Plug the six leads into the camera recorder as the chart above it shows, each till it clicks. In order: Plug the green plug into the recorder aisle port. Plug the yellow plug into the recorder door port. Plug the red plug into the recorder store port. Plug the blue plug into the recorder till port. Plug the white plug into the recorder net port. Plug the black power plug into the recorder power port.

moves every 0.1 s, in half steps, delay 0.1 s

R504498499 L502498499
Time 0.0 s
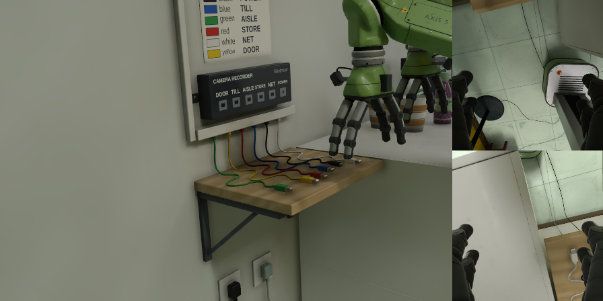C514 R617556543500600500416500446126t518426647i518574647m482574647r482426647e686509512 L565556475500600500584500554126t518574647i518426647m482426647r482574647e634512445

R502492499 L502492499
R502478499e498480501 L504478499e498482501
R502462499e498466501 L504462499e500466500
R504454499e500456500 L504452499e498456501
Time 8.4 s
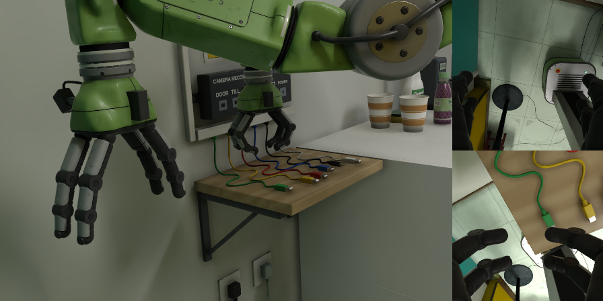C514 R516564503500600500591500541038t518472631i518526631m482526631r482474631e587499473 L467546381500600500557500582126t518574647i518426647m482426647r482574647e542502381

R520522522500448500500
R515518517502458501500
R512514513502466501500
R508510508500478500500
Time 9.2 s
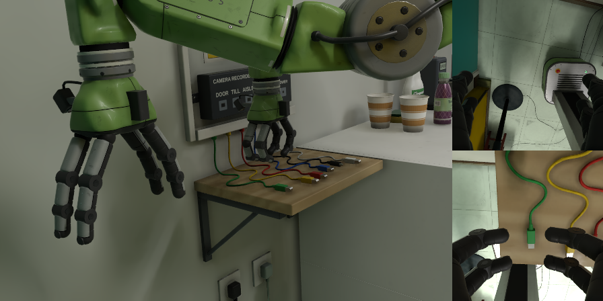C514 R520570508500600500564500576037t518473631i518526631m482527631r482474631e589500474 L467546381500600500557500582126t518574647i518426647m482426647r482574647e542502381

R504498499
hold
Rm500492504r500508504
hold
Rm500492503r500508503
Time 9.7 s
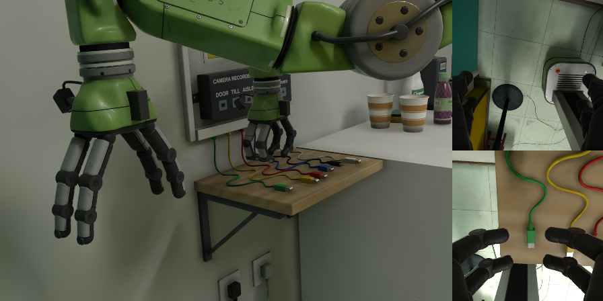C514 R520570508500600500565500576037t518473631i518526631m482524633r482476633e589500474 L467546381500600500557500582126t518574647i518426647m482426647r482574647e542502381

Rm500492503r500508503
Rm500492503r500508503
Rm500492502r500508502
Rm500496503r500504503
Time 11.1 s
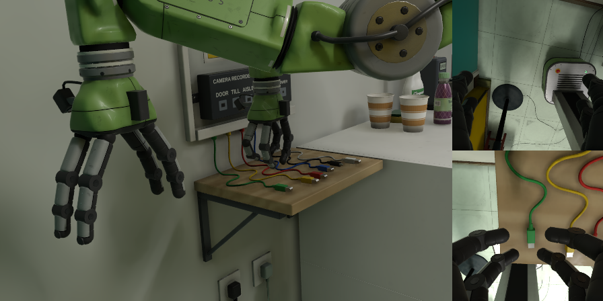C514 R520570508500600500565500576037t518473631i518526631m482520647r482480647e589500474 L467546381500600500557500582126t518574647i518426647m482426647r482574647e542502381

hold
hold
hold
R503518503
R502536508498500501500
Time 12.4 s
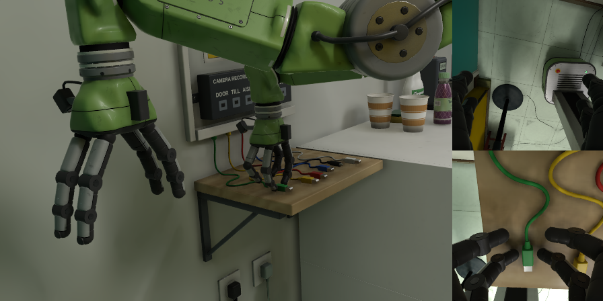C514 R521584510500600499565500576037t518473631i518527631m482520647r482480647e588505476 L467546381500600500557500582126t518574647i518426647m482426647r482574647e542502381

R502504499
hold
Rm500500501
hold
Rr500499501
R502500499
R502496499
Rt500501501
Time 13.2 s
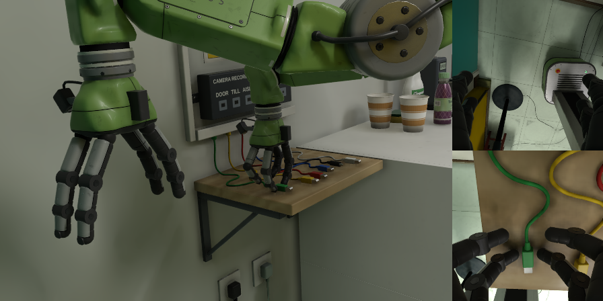C514 R521584510500600499565500576037t518473631i518527631m482519647r482480647e587505476 L467546381500600500557500582126t518574647i518426647m482426647r482574647e542502381

Rt500501500m500500499r500500499
Rt500500499m500500499
Rt500499499
Rt500499500m500491500r500508500
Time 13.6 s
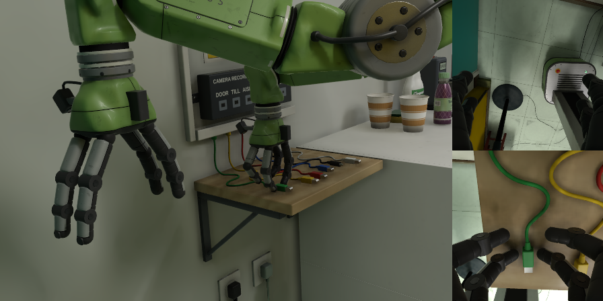C514 R521584510500600499565500576036t518474631i518527631m482519646r482480646e588505476 L467546381500600500557500582126t518574647i518426647m482426647r482574647e542502381

Rm500482493r500518493
Rm500482492r500518492
Rm500482492r500518492
Rm500482492r500518492
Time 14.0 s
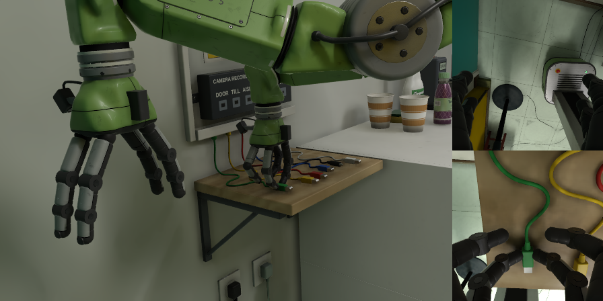C514 R521584510500600499565500576038t518473631i518527631m482513645r482487645e588505476 L467546381500600500557500582126t518574647i518426647m482426647r482574647e542502381

Rm500482492r500518492
hold
hold
hold
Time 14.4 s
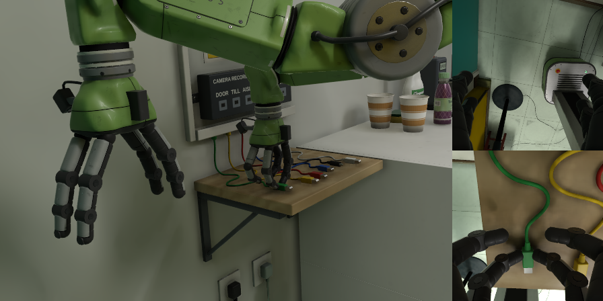C514 R521584510500600499565500576038t518473631i518527631m482513645r482487645e588505476 L467546381500600500557500582126t518574647i518426647m482426647r482574647e542502381

hold
R503496497
R507492496
R513484493
R514476492500502500500
R518466491500510500500
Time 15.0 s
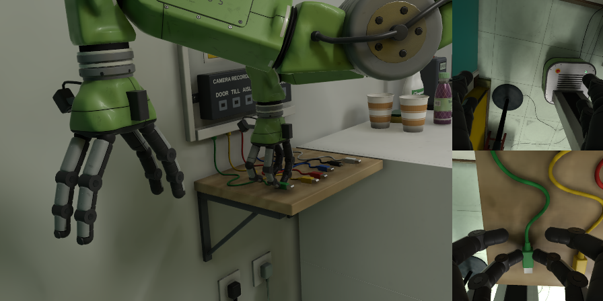C514 R522582510500600500565500576038t518473631i518527631m482513645r482487645e589505475 L467546381500600500557500582126t518574647i518426647m482426647r482574647e542502381

R521456493500524500500
R524446498500542500500
R523438502500558500500e519498493
R523434508500578500500e514500496
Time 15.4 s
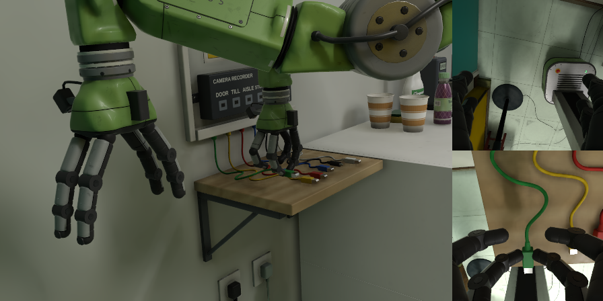C514 R526574508500600500576500565038t518473631i518527631m482513645r482487645e594503473 L467546381500600500557500582126t518574647i518426647m482426647r482574647e542502381

R521432515499594498500e508500500
R518432520499602498500
R517434525499606498500
R515434527499608498500
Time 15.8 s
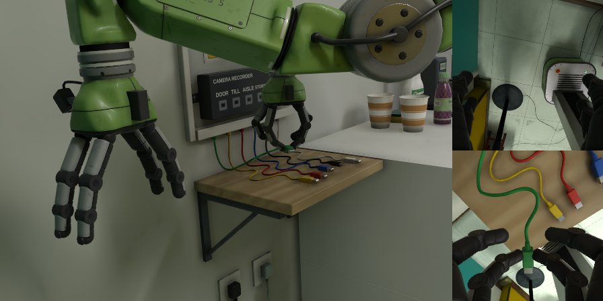C514 R529560511499600500600501508038t518473631i518527631m482513645r482487645e597503472 L467546381500600500557500582126t518574647i518426647m482426647r482574647e541503381

R514436531500608500500
R513438536500608500500
R512442538498608499500
R509444543499608498500
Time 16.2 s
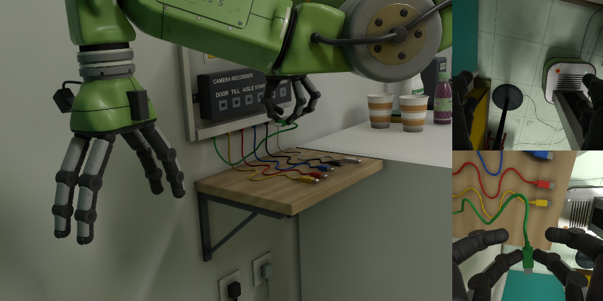C514 R532547517499600500576501436038t518473631i518527631m482513645r482487645e595500475 L467546381500600500557500582126t518574647i518426647m482426647r482574647e541503381

R507450550499606498500
R502458555500606500500
R497468561500606500500
R491484562502602499500e467484542
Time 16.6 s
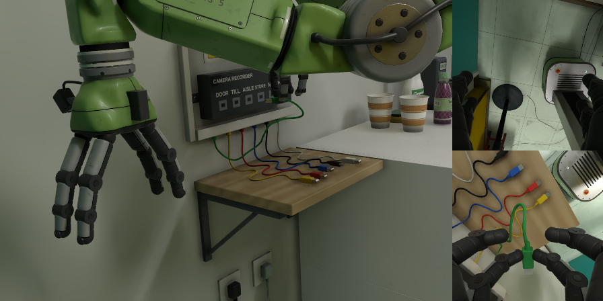C514 R533537527500600500510500400038t518473631i518527631m482513645r482487645e591497481 L467546381500600500557500582126t518574647i518426647m482426647r482574647e541503381

R487500561502592499500e471482541
R483512552500576500500
R480520542500560500500
R481522530502540501500
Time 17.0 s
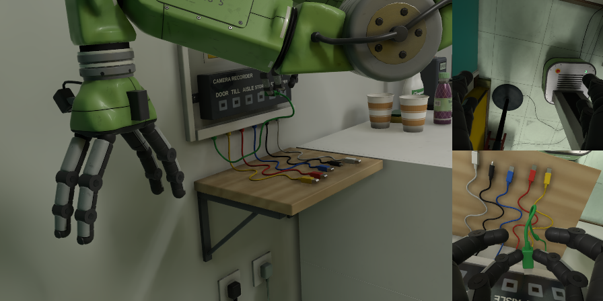C514 R530536540501600500446500416038t518473631i518527631m482513645r482487645e584495490 L467546381500600500557500582126t518574647i518426647m482426647r482574647e542503381

R487520520502522501500
R492514510
R496506507
R499502502
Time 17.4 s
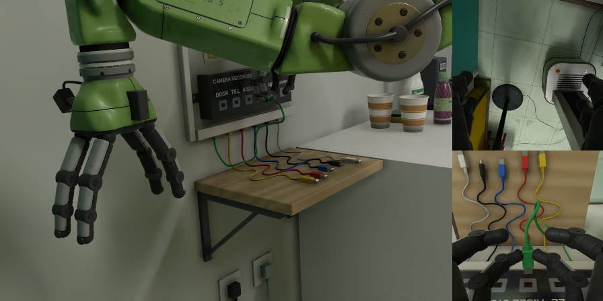C514 R527540545501600500431500428038t518473631i518527631m482513645r482487645e581498494 L467546382500600500557500582126t518574647i518426647m482426647r482574647e542503381

hold
R501500498500502500500
hold
hold
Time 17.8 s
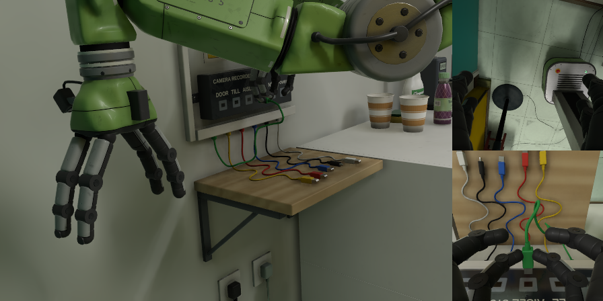C514 R526540545500600500430500428038t518473631i518527631m482513645r482487645e580498494 L467546381500600500557500582126t518574647i518426647m482426647r482574647e542503381

R497496505
R493496512
R489496515
R488498511
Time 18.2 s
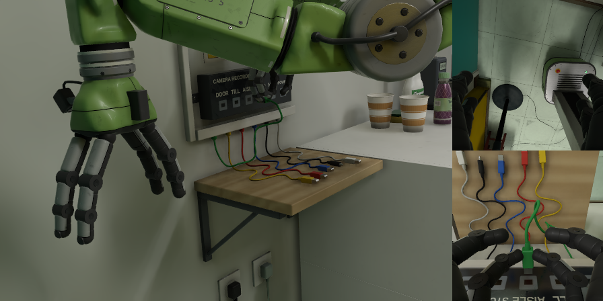C514 R525540547500600500430500428038t518473631i518527631m482513645r482487645e579497495 L467546381500600500557500582126t518574647i518426647m482426647r482574647e542503381

R492498508
R493498506
R495498505
R495498505
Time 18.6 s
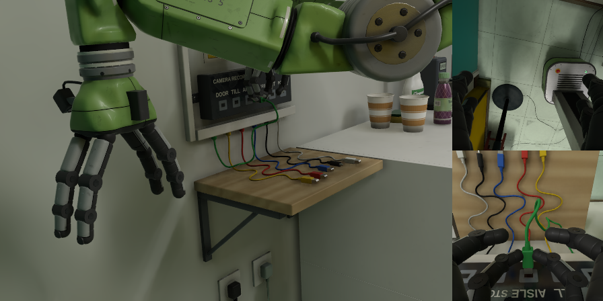C514 R523540549501600500430501428038t518473631i518527631m482513645r482487645e577496497 L467546381500600500557500582126t518574647i518426647m482426647r482574647e542503381

R497498505
R495498505
R494498508
R494498508
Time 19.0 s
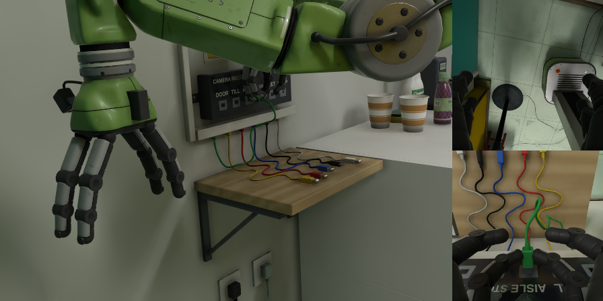C514 R521540550500600500430500428038t518473631i518527631m482513645r482487645e576496499 L467546381500600500557500582126t518574647i518426647m482426647r482574647e542503381

R492498510
R490498511
R490500511
R490498511
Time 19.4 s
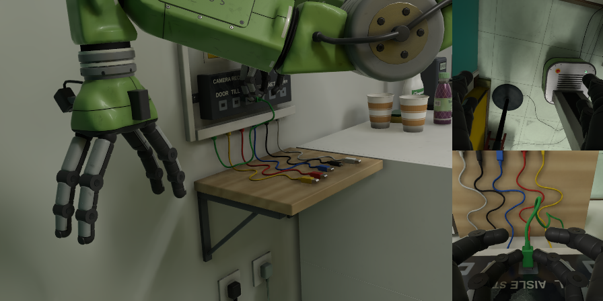C514 R520540551501600500430500429038t518473631i518527631m482513645r482487645e574495500 L467546381500600500557500582126t518574647i518426647m482426647r482574647e542503381

hold
hold
R499498504
R501498502
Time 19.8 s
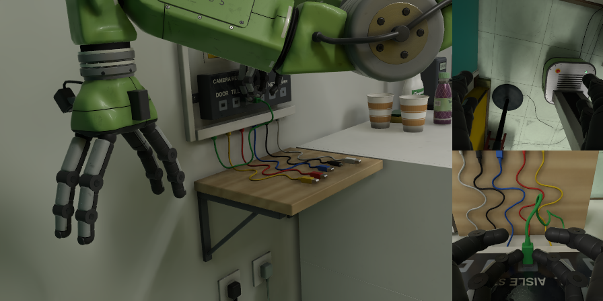C514 R519540552501600500430500429038t518473631i518527631m482513645r482487645e573494501 L467546381500600500557500582126t518574647i518426647m482426647r482574647e541503381

R501498502
R501498502
hold
hold
Rm500510499r500490500
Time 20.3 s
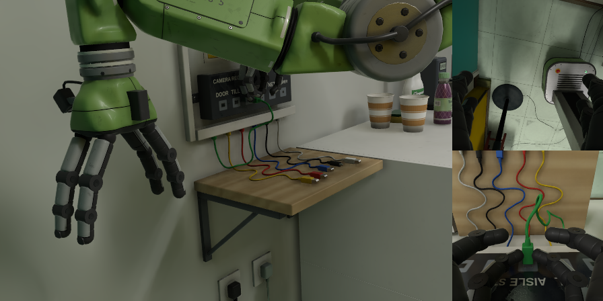C514 R520540552501600500430500428038t518473631i518527631m482513645r482487645e574495500 L467546381500600500557500582126t518574647i518426647m482426647r482574647e541503381

Rm500508498r500491499
Rm500508498r500492498
Rm500507501r500494500
Rm500502503r500499502
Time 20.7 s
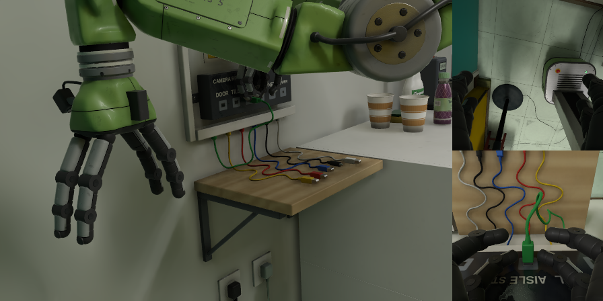C514 R519540553501600500430501428038t518473631i518527631m482520643r482479643e574495501 L467546382500600500557500582126t518574647i518426647m482426647r482574647e542503381

Rm500499503r500501503
Rm500497502r500503502
hold
Rr500502501
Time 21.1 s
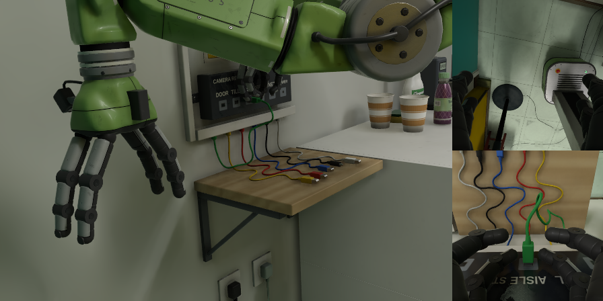C514 R519540552500600500430501428038t518473631i518527631m482521646r482479646e574495500 L467546381500600500557500582126t518574647i518426647m482426647r482574647e542502381

hold
hold
hold
R509500494
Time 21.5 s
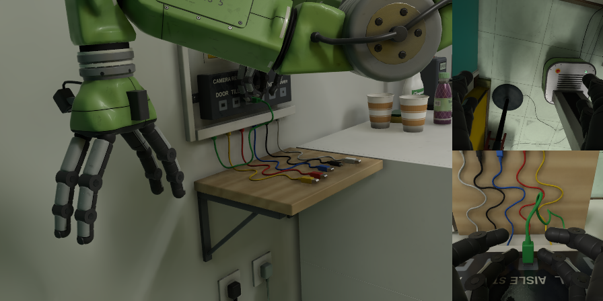C514 R519540552500600500430501428037t518473631i518527631m482520646r482481647e574495500 L467546381500600500557500582126t518574647i518426647m482426647r482574647e542503381

R515502488
R519504485
R521504484
R517502487
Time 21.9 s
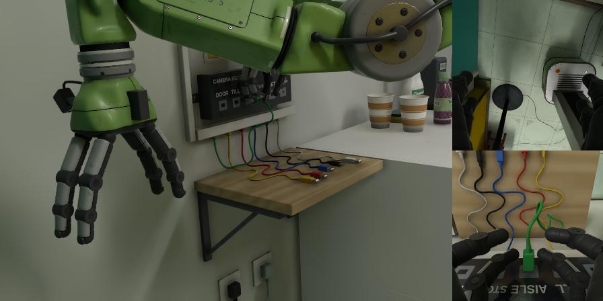C514 R522541550500600500430500428037t518473631i518527631m482520646r482481647e576496499 L467546381500600500557500582126t518574647i518426647m482426647r482574647e542502381

R512502491
hold
hold
hold
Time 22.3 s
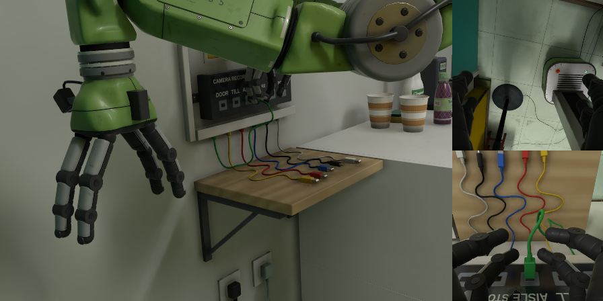C514 R524541549500600500430501428037t518473631i518527631m482520646r482481647e578497497 L467546381500600500557500582126t518574647i518426647m482426647r482574647e542502381

Rm500485497r500517495
Rm500482493r500518493
Rm500482492r500518492
Rm500483491r500517491
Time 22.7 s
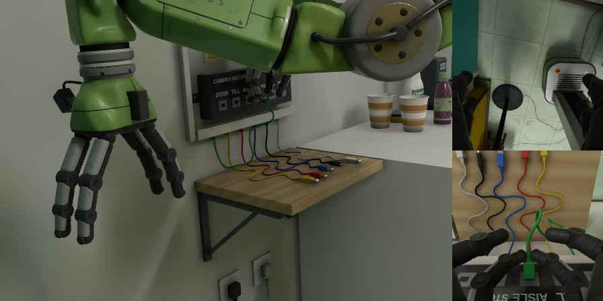C514 R524541549500600500430500428037t518473631i518527631m482510644r482492643e578497497 L467546381500600500557500582126t518574647i518426647m482426647r482574647e542503381

Rm500483491r500517491
Rr500517491
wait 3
R501498502
R499498504
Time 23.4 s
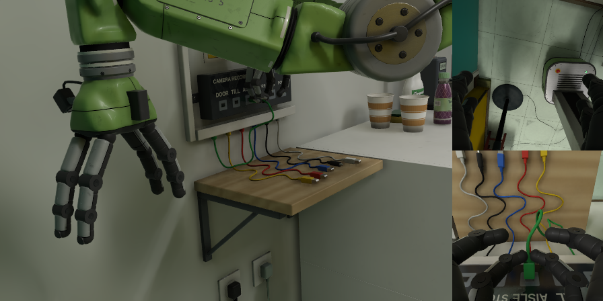C514 R524541549500600500430501428038t518473631i518527631m482510643r482492643e578497497 L467546381500600500557500582126t518574647i518426647m482426647r482574647e542503381

R495498505
R494498508
R492498510
R491498513
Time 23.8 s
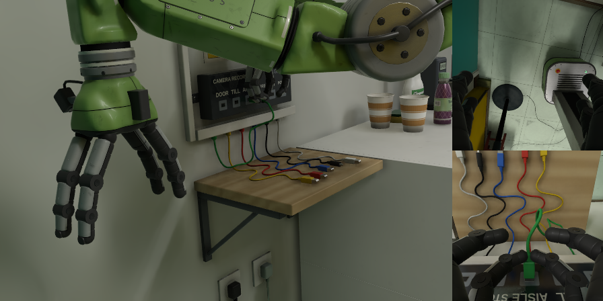C514 R523542549501600500430500428038t518473631i518527631m482510643r482492643e577497498 L467546381500600500557500582126t518574647i518426647m482426647r482574647e542503381

R489496513
hold
R491496513
hold
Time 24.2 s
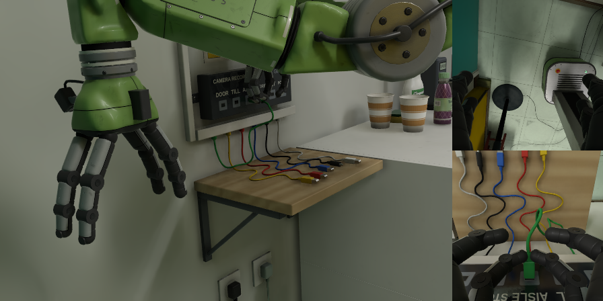C514 R523542549501600500430500428038t518473631i518527631m482510643r482492643e576497499 L467546381500600500557500582126t518574647i518426647m482426647r482574647e541503381

R497498505
R504496501
hold
R502498501
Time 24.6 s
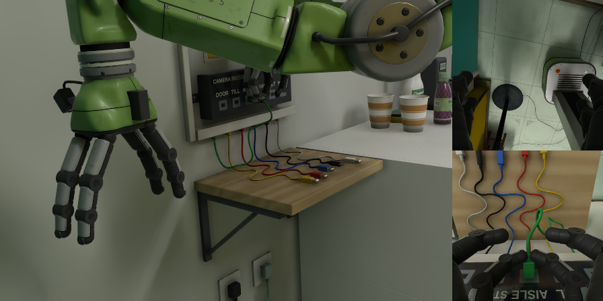C514 R522541550501600500430500428038t518473631i518527631m482510643r482492643e576497498 L467546381500600500557500582126t518574647i518426647m482426647r482574647e541503381

hold
hold
Rm500503499r500496500
Rm500508498r500491499
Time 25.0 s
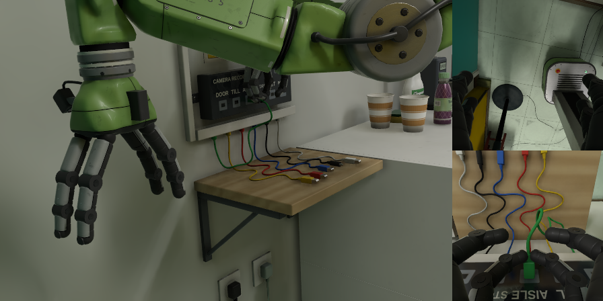C514 R522541550500600500430500428038t518473631i518527631m482510643r482492643e577497498 L467546381500600500557500582126t518574647i518426647m482426647r482574647e541503381

Rm500508498r500492498
Rm500508498r500490499
R501498498m500508501r500491502
Rm500504504r500495504
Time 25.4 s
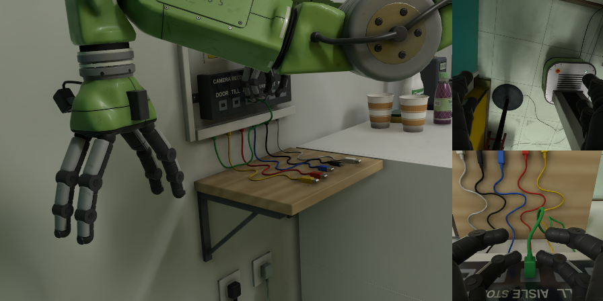C514 R522541550500600500430501428038t518473631i518527631m482519641r482483641e577497498 L467546382500600500557500582126t518574647i518426647m482426647r482574647e542503381

Rm500498503r500500503
Rm500497503r500501503
Rm500498502
hold
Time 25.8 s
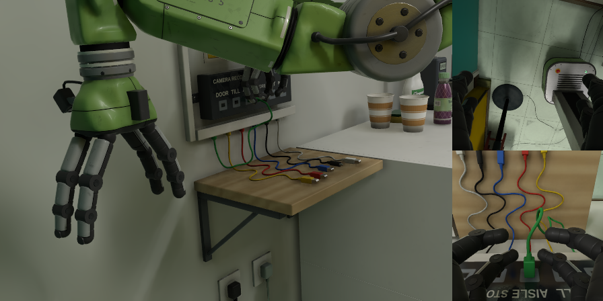C514 R522541550500600500430501428038t518473631i518527631m482520645r482480646e577497498 L467546381500600500557500582126t518574647i518426647m482426647r482574647e542503381

hold
R505496497
R509492494
R513488488
R518484483500498500500
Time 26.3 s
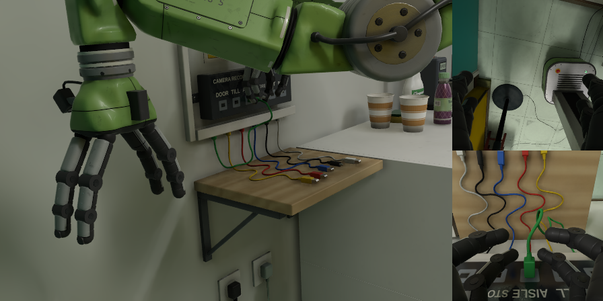C514 R523541549500600500430501428037t518473631i518527631m482520646r482480646e577497498 L467546381500600500557500582126t518574647i518426647m482426647r482574647e542503381

R524478475500488500500
R529476468500476500500
R534478458500456500500
R539482451500438500500
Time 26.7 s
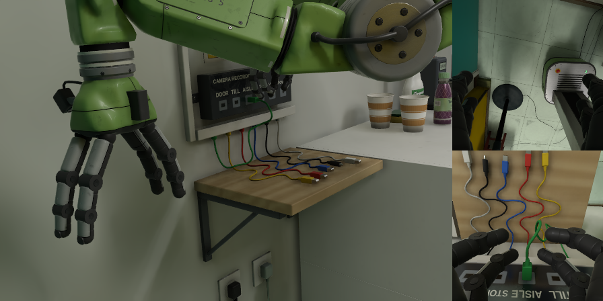C514 R527537545500600501436501423037t518473631i518527631m482520646r482480646e581496493 L467546381500600500557500582126t518574647i518426647m482426647r482574647e542502381

R542490448499418498500
R540502446498402499500
R536518447498394499500e539508459
R530530449500390500500
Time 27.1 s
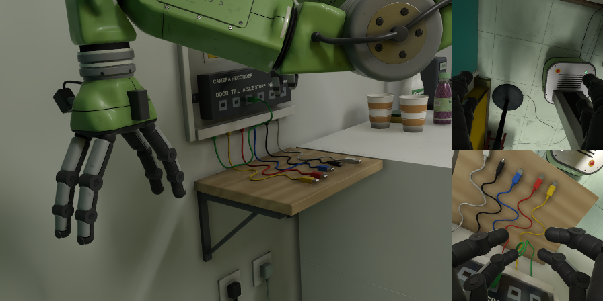C514 R535535534500600501486501401037t518473631i518527631m482520646r482480646e590494484 L467546381500600500557500582126t518574647i518426647m482426647r482574647e542502381

R525540454500388500500
R520548460499388498500
R514556465499388498500
R509560471500388500500
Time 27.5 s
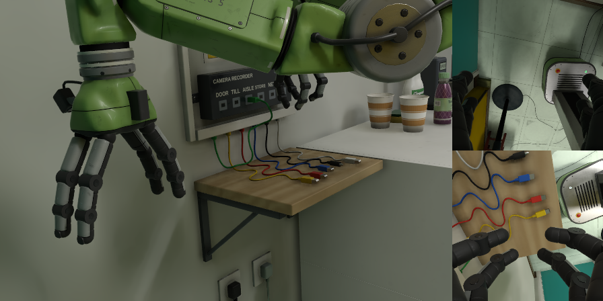C514 R540543525500600500561500421037t518473631i518527631m482520646r482480646e598497476 L467546381500600500557500582126t518574647i518426647m482426647r482574647e541503381

R505560478500388500500
R502562483500390500500
R497564488500390500500
R496564493499390502500
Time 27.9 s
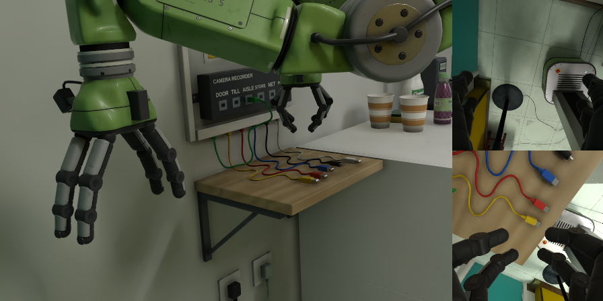C514 R541555520500600500599500489037t518473631i518527631m482520646r482480646e601500473 L467546381500600500557500582126t518574647i518426647m482426647r482574647e541503381

R494558500499398502500
R491550504501410502500
R491538504501430502500
R491530506501448502500
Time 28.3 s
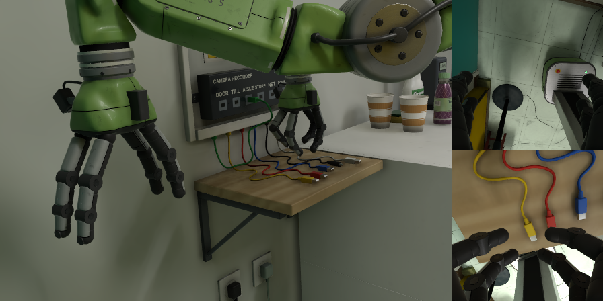C514 R539568520500600499582500558037t518473631i518527631m482520646r482480646e600503473 L467546381500600500557500582126t518574647i518426647m482426647r482574647e541503381

R493518506501468502500
R497512505500484500500
Re500524500
hold
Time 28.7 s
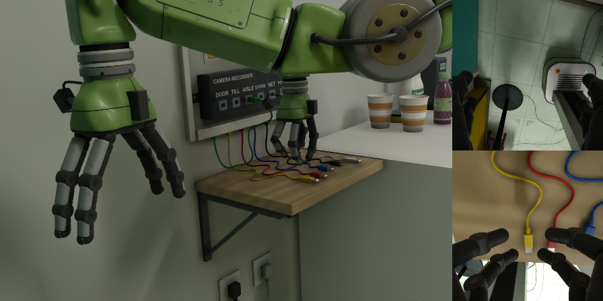C514 R537573521500600499563501578037t518473631i518527631m482520646r482480646e598503474 L467546381500600500557500582126t518574647i518426647m482426647r482574647e541503381

Re503516497
hold
hold
R502512499
